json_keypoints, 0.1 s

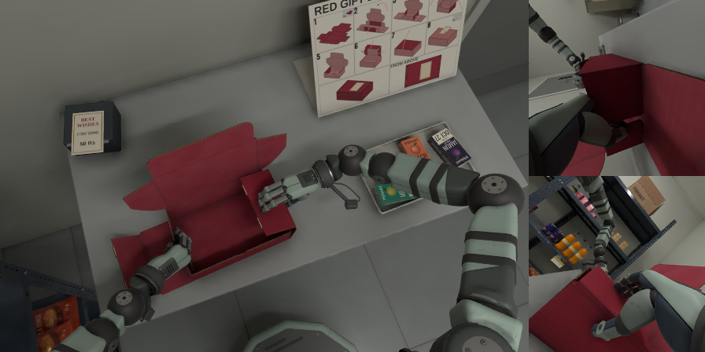R 478 -108 93, 1 68 -74, 6 73 68, 66, tips 12 -1 104, 18 77 105, 4 78 105, -10 78 102. L 513 127 43, 74 -20 -65, 14 98 -14, 0, tips 12 -31 104, 15 -41 105, 4 -43 104, -12 -44 103. Base. Camera 239 54 1038, 31 -17 -93, -44 -90 2
{"right": {"points": [476.2, -189.1, 180.8, 475.4, -139.4, 63.5, 480.5, -76.3, 121.7], "thumb": [12.2, -0.8, 104.4], "index": [17.6, 77.4, 105.3], "middle": [3.8, 78.3, 105.0], "ring": [-10.2, 77.6, 102.4]}, "left": {"points": [424.8, 151.0, 121.0, 514.7, 137.0, 42.1, 511.9, 117.4, 44.9], "thumb": [11.8, -31.4, 104.0], "index": [15.2, -41.2, 104.8], "middle": [3.7, -43.4, 103.9], "ring": [-11.6, -44.4, 102.6]}, "base": [0.0, 0.0, 0.000]}

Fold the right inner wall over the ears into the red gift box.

{"right": {"points": [477.5, -186.1, 181.6, 476.7, -135.6, 65.0, 481.8, -74.1, 121.7], "thumb": [13.2, 1.7, 104.4], "index": [17.6, 77.5, 105.3], "middle": [3.0, 77.2, 105.1], "ring": [-11.0, 77.4, 102.3]}, "left": {"points": [425.2, 151.9, 117.4, 515.3, 138.1, 38.8, 512.5, 118.5, 41.6], "thumb": [18.1, -50.9, 96.1], "index": [16.2, -31.4, 100.6], "middle": [3.8, -40.8, 103.0], "ring": [-10.2, -38.3, 99.9]}}
